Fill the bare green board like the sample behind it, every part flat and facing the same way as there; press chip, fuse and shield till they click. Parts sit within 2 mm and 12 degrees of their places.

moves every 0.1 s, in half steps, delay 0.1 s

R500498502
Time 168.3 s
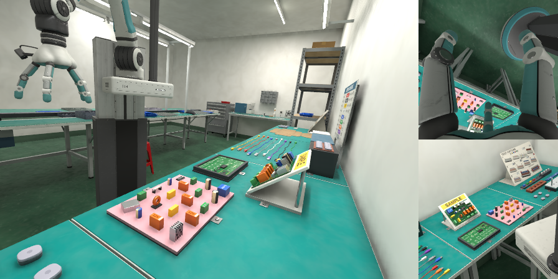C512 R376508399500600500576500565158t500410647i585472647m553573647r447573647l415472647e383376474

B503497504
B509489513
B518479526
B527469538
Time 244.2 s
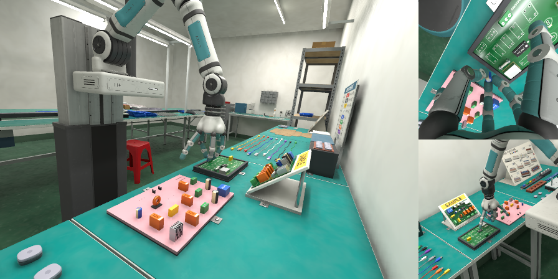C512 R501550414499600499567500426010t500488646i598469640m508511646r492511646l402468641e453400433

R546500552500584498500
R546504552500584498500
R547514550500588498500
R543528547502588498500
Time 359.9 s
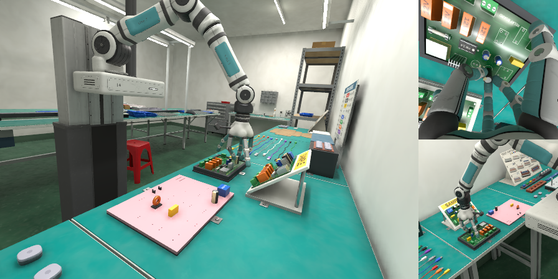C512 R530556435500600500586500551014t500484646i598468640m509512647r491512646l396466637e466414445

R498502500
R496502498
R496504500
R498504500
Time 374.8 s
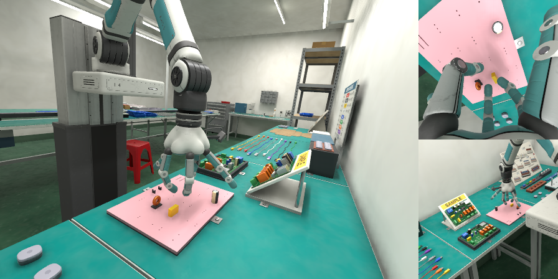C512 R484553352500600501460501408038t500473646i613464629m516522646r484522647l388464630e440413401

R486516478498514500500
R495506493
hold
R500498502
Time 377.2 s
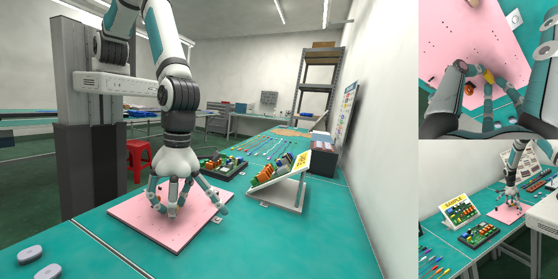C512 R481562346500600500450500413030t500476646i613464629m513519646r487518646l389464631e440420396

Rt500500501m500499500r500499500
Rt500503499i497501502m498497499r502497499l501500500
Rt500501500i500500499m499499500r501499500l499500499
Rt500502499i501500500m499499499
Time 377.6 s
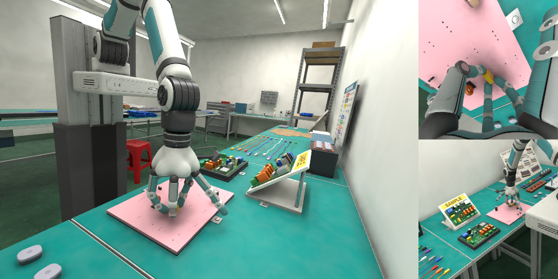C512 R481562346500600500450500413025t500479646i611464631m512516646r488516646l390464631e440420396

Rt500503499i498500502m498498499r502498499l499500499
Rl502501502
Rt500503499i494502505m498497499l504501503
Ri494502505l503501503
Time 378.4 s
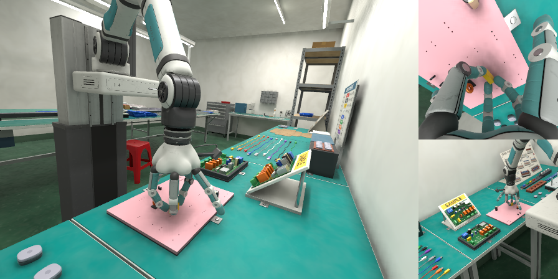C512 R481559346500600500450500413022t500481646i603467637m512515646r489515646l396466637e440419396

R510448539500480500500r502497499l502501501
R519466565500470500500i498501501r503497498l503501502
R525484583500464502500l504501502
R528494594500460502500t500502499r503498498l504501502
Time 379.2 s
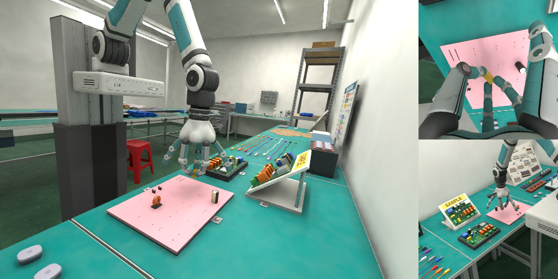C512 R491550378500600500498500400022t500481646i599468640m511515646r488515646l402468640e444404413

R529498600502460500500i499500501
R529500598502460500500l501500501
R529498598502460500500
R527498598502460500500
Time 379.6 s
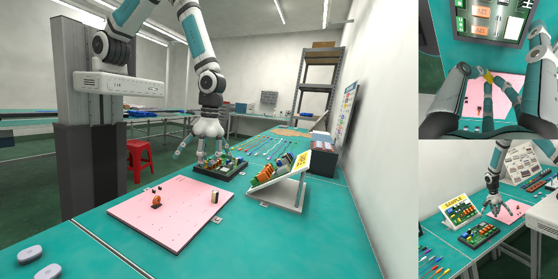C512 R498550400500600500529500404022t500481646i599468640m511515646r488515646l402468640e449401424

R527498598500460500500i501500499
R527498598500460500500
R529498598502460498500
R529498598502460498500i499500500
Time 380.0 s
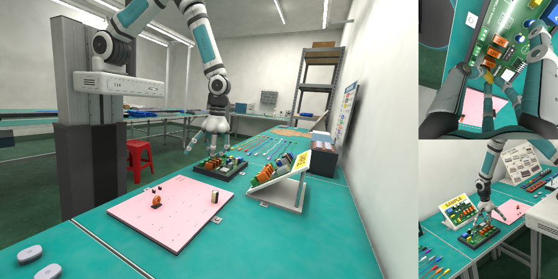C512 R505550422499600499557500418022t500481646i599468640m511515646r488515646l402468641e454400437

R527504596502460500500
R528510594502460500500
R523520583502462500500
R517526564500468498500
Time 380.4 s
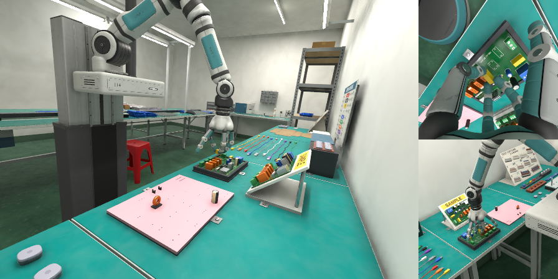C512 R511552444499600500579500439022t500481646i598468640m511515646r488515646l403468641e458402448

R509526541500478498500
R504518519502488498500
R500510504
R498502500
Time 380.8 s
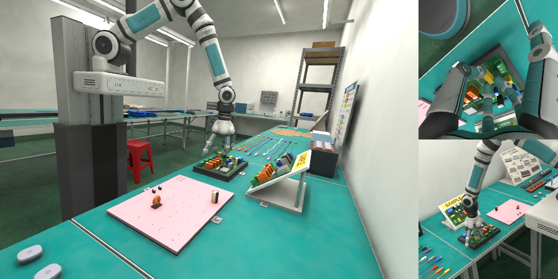C512 R514558451500600500587500451022t500481646i598468640m511515646r488515646l403468641e462407454

hold
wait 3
R496498498
hold
hold
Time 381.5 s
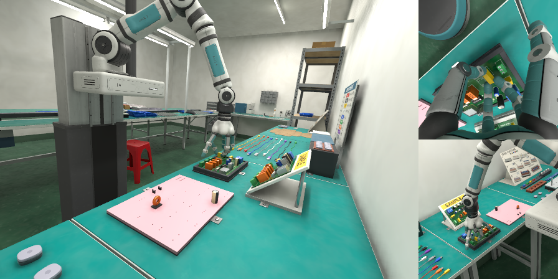C512 R514558451500600500587500451022t500481646i598468640m511515646r488515646l403468641e462407454

hold
R498502500498498502500
R498504500496496502500m496499499r504499499
R498504500
R498504500
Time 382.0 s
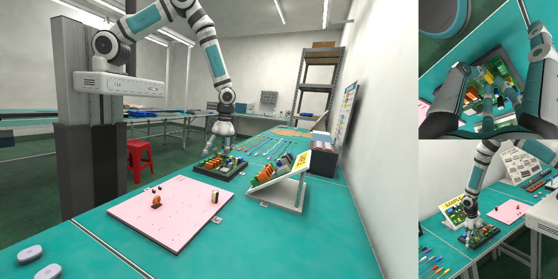C512 R514559451499600499588500452022t500481646i598468640m511515646r488515646l403468641e463408454

R498504500r504498498
R498502500m497498498
R498502500i501500500r503499498l499499499
R498504498t500501499i502499499l498499499
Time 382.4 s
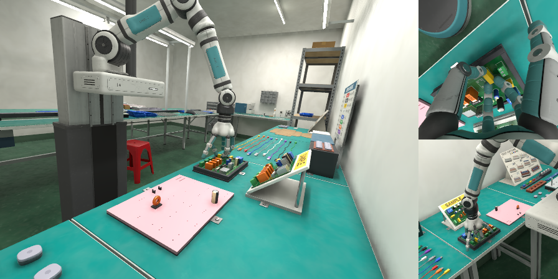C512 R514560451499600498588500452022t500481646i598468640m511516646r489515647l403468641e463408454

Rt500502499
Rr504498499
Ri499500500l501500500
Ri499501501l500501500
Rm497499499r503499499l500500499
R498498500t500501500i501500500m499500500r501500500l499500500
Rt500499500m500501500r500501500
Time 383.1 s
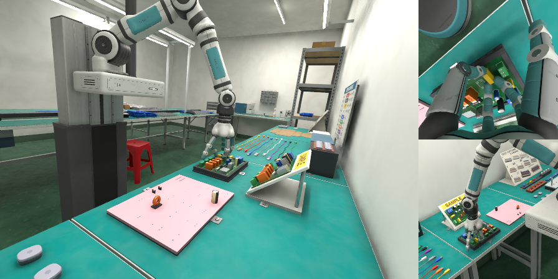C512 R514560451499600498588500452022t500481646i599468640m511515646r489515646l401468640e464409454

Rr499501500
Rt500499500m501501500
Rt500499500m501501500r499501500
Rt500497500m502503500r499503500
Rm501502500
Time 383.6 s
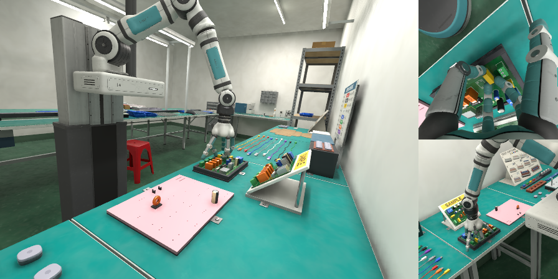C512 R514560451499600498588500452025t500480646i600468640m512516646r487516647l400468640e464409454

Ri504498497m501502500r499503500l496498497
Rt500498500i508497493m501502500r499502500l493497494
Ri510497492r499501500l492497494
Rt500499501i509497493l492498494
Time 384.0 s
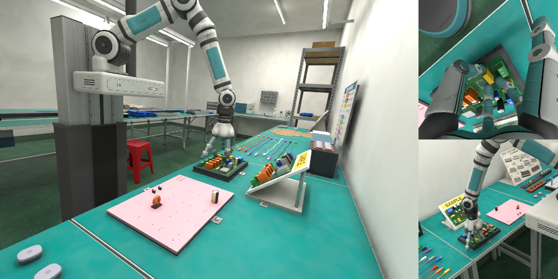C512 R514560451499600498588500452031t500477646i604466636m514519646r486519647l397466637e464409454

Rt500499501i507498495l493498494
R498496500l495499496
R498494500l496499496
R498488500i501500499
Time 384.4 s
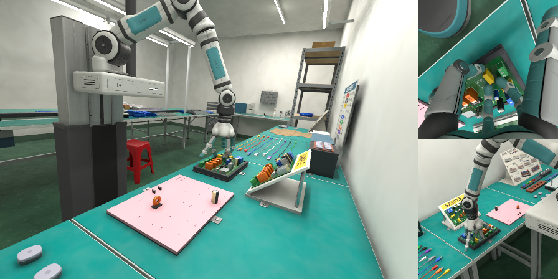C512 R514560451499600498588500452032t500476647i611464631m514520646r486519647l390464631e464409454

R496482500i502499498l498499498
R496480500
R496482500
Ri501500499
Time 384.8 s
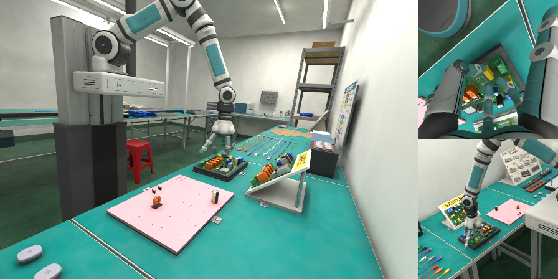C512 R514557451500600498588500452032t500476647i612463630m514520646r486519647l386463628e462407455

hold
hold
Ri502500498
R498496498t500502500i502499498m500500501r501499500
R498492498t500505500m498497501r503496500
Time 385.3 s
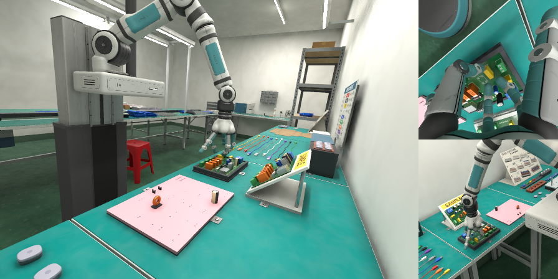C512 R514556451499600498588500452032t500476647i611464631m514520646r486519647l387463629e462406455

R496486498502500498500t500505500
R491482489504500498500t500505500m497495500r503496500
R487480474t500503499i500501500m498497499r501498499l501500501
R478486449t500505498i497501503m497496498r502496498l503501503
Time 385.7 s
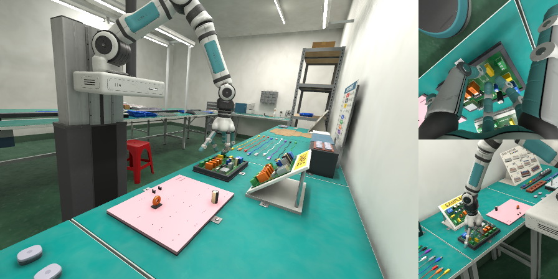C512 R513554450500600500588500452024t500481647i613463629m513517647r489516647l387463629e460404453

R466494428t500501500i500500499m499499500r500499500l501500500
R458496411t500499501i502499498
R455498404t500498501r500501501l498500498
R455498402i504499496l496499496
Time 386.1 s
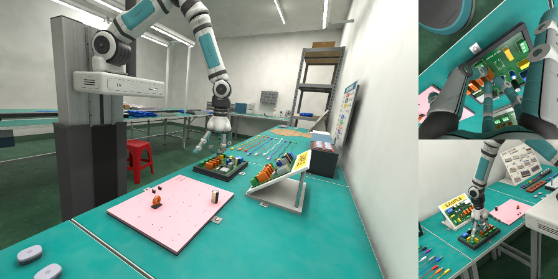C512 R507552436500600501588500452019t500483646i610464632m511515647r489514646l390464632e457401445

R455498404498502500500i502499498l496499496
R455498404
R453498402l496499496
R455498402l496499496
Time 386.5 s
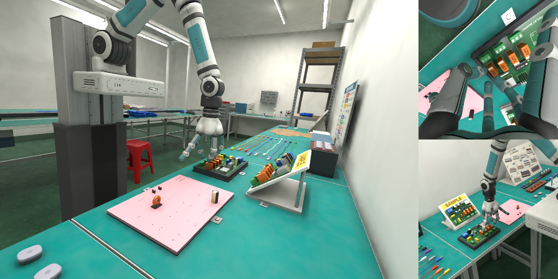C512 R497552414500600500588500452020t500482647i612463630m511515647r489515647l390464632e452400432

R455498402
R455498402
R455498404500502502500
R455498404
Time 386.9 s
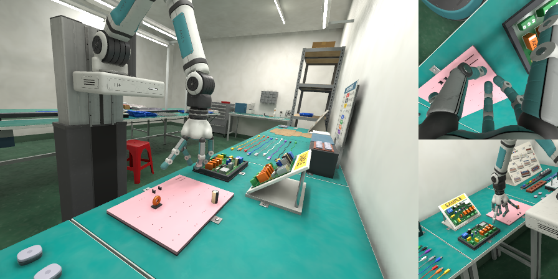C512 R487552392501600500588500452020t500482647i613463629m511515647r490515647l390464632e446400420

R455500402498502500500
R455500402
R455498404
R458504413
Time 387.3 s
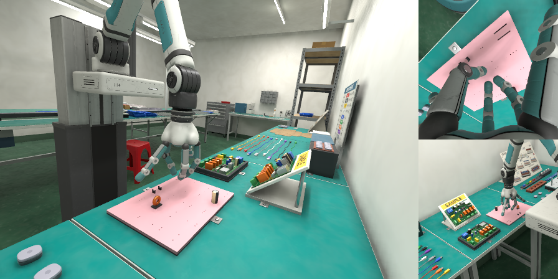C512 R478552370500600500587500450020t500482647i613463629m511515647r490515647l390464632e439403408

R462510423
R474512445
R484510466
R492506485
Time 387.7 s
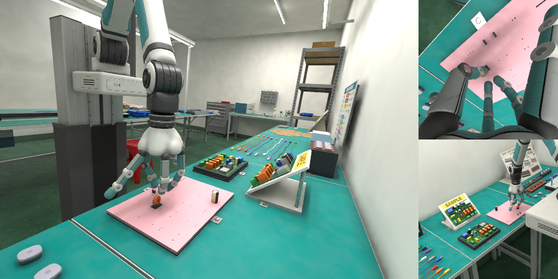C512 R470554354500600501587500450020t500482647i613463629m511515647r490515647l390464632e434408400

hold
hold
hold
hold
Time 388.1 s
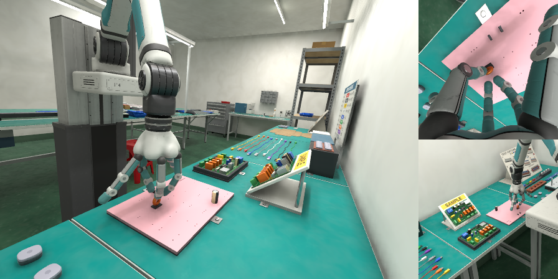C512 R469555352500600500587500450020t500482647i613463629m511515647r490515647l390464632e434409398

hold
R500498502
hold
R500498502
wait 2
R498510502
R498522502
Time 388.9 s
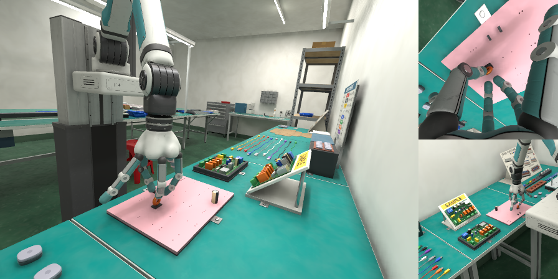C512 R469555352500600500587500450020t500482647i613463629m511515647r490515647l390464632e434409399

R498524502
R498520502
hold
hold
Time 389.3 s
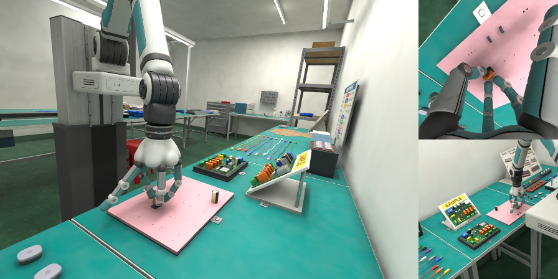C512 R469560352500600500587500450020t500482647i613463629m511515647r490515647l390464632e435412397

hold
hold
Rt500503500m497497500r502497500l497499497
Rt500505500m496495500r503496500
Rr503496500
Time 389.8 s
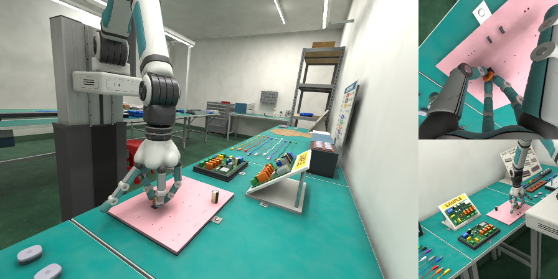C512 R469561352500600500587500450018t500483647i613463629m510514647r490514647l390464632e435413397

Rt500505500m497495499r503496500
Rt500502499m498497498r501498499l498499498
Rt500504498i497501503m497496498r503496498l501500500
Ri495502505l503501502
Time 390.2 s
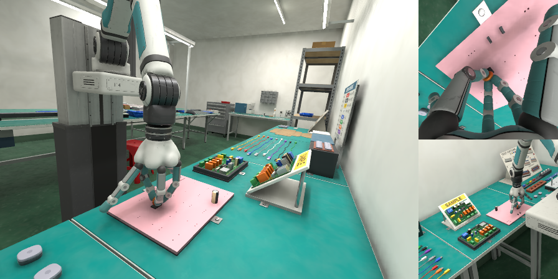C512 R469561352500600500587500450009t500488647i613463629m507510647r492510647l390464631e435413397

Rt500504498i494502506l504501503
Ri494502505l502501502
hold
Rl499500499
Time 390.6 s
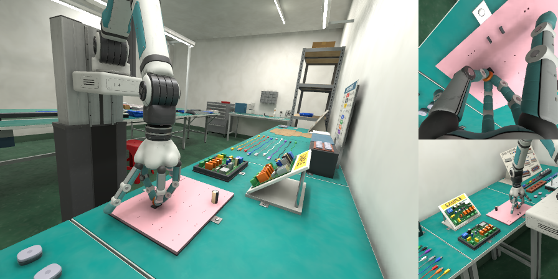C512 R469561352500600500587500450007t500488646i605466636m507509647r493509646l397467638e435413397

hold
hold
R500484500i502499498r502497498l502500501
R500464502500498500500l504501502
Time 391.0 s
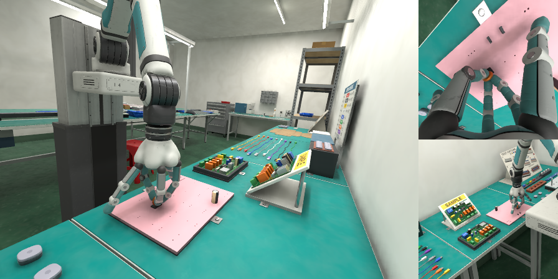C512 R469560352500600500587500450007t500488646i602467638m507509647r493509646l396466637e435413397

R503438512500492500500
R509422525500486500500l504501503
R521430547500474500500
R531448566500464500500
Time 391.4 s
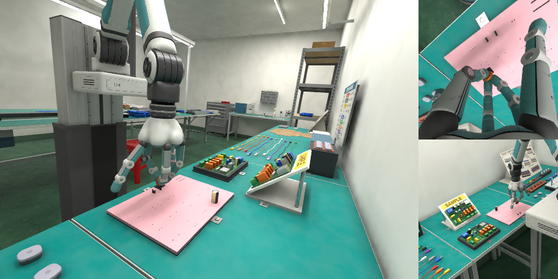C512 R471547356500600499591499458007t500488646i600467640m507509647r493509646l400467639e433404402

R539470579500460500500
R542488587502458500500l500500499
R542498589502458500500
R542500589500458500500
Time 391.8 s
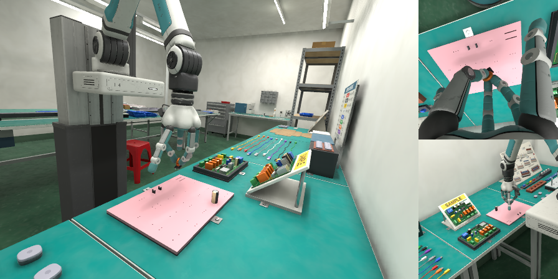C512 R480541374500600500599500488007t500488646i600467640m507509647r493509646l402468641e435396413

R540498589500458500500l501500500
R540498589502458500500
R540498587502458500500
R542498587500460498500
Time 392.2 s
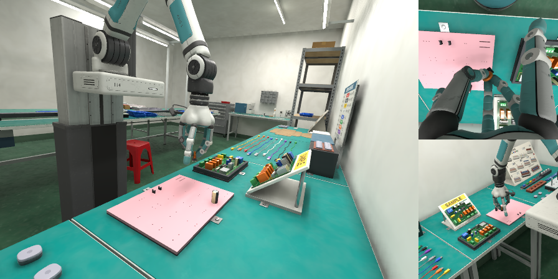C512 R490542394500600500598501521007t500488646i600467640m507509647r493509646l403468640e441394423

R542498589500460498500
R540500589502458500500
R540502587502458500500
R540504587502458500500
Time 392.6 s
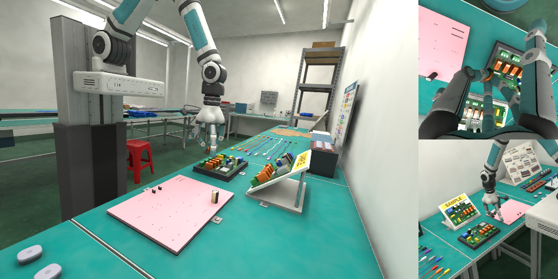C512 R499542414500600500586501550007t500488646i600467640m507509647r493509646l403468640e446394433

R540514587502458498500
R541526585500458498500
R537536581500460500500
R532540572502462500500
